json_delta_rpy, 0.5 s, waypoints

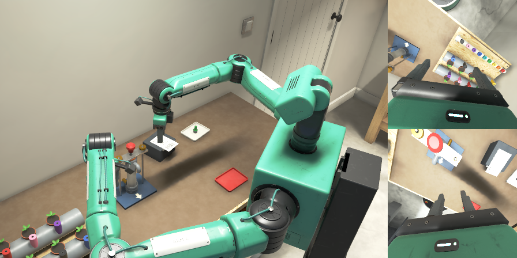R 590 -151 315, -1 -1 -100, 33 -94 1, 42. L 584 241 351, 0 0 -100, 0 100 0, 110. Base. Camera 14 989 1346, 28 -74 -61, -91 -41 7

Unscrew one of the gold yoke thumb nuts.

{"right": {"position": {"x": 41.4, "y": -1.6, "z": -14.7}, "rotation": {"roll": 0.2, "pitch": -0.7, "yaw": -59.6}}, "left": {"position": {"x": 0.0, "y": 0.1, "z": -0.2}}, "base": {"forward": 0.0, "left": 0.1, "turn_left": 0.0}}
